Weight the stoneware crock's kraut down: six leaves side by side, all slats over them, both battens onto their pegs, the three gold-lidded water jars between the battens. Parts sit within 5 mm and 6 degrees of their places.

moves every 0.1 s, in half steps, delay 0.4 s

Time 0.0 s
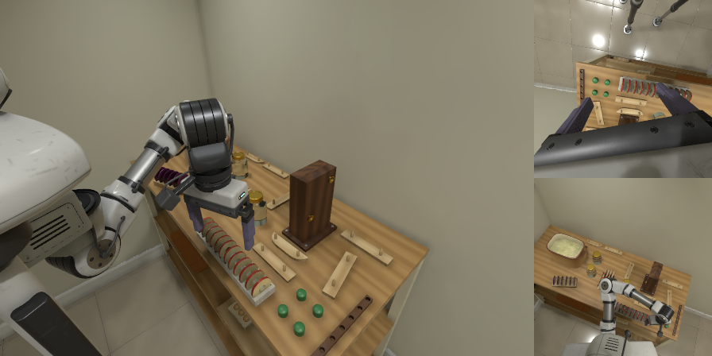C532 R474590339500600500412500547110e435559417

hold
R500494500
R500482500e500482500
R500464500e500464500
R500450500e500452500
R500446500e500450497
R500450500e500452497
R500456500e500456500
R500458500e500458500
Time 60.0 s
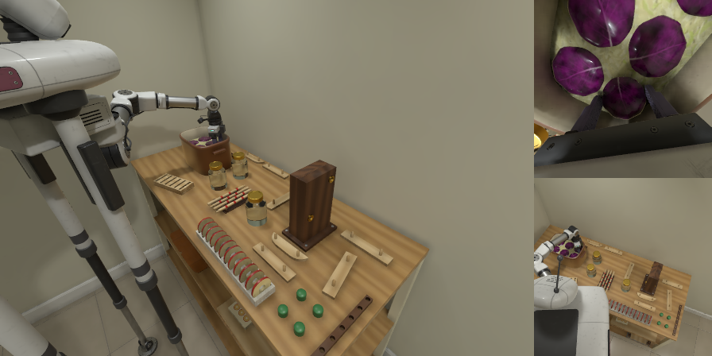C532 R433638551500600500514500599075e354563508

hold
R500478500
R500454500500502500500
R500426500500516500500
R503412500500534500500
R504408501500558500500e503472494
R507412501500574500491
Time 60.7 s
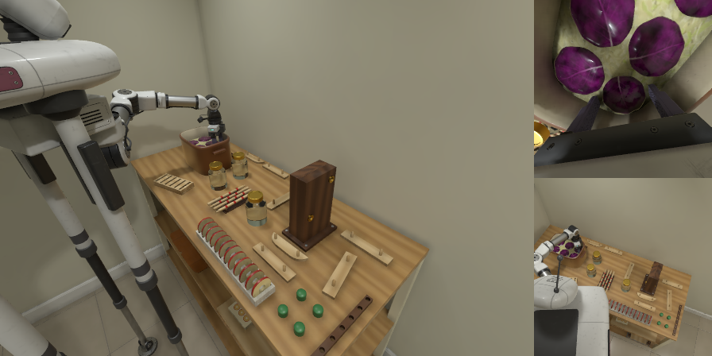C532 R433635551500600500514500599086e354563508

R507422501500582500500
R508430500500584500484
R510436501500586500500
R513440501500586500489
R516444501500584500500
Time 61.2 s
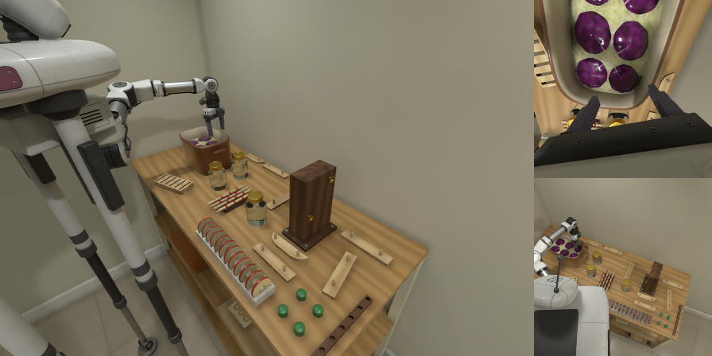C532 R434614551500600500554500584086e354555507

R517448502500584500494
R520452502500584500500
R523456502500584500494
R528460502500584500500
R533464503500586500494
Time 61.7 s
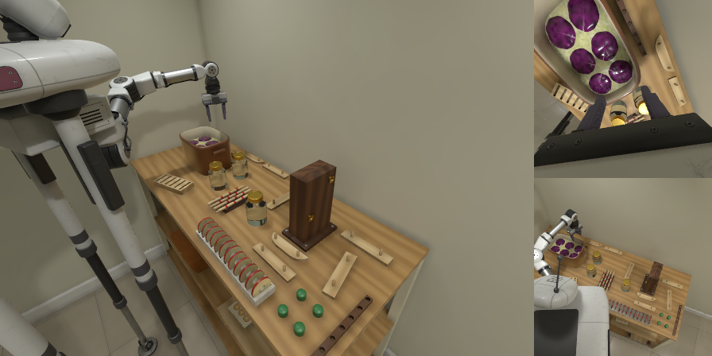C532 R437598551500600500596500527057e358551506

R540472504500586500500
R543482504500584500494
R545496504500584500500
R545506504500584500496
R544514505500584500500
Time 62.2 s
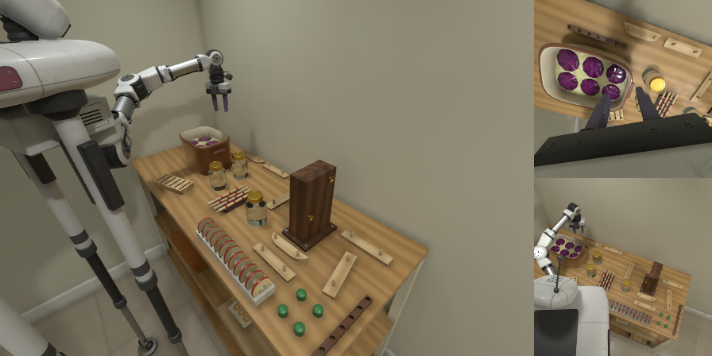C532 R443588552500600500590500456045e366549507

R543520504500584500500
R540526504500586500500
R538530503500586500500
R537532504500584500500
R536536503500584497500
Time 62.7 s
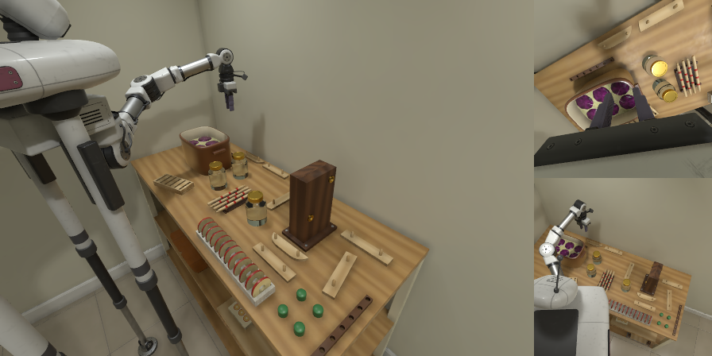C532 R456589553499600500531500405035e380552508

R533540503499584499500
R530540503500584500500
R530542503500584500500
R530544503501584499500
R530548503500586500500
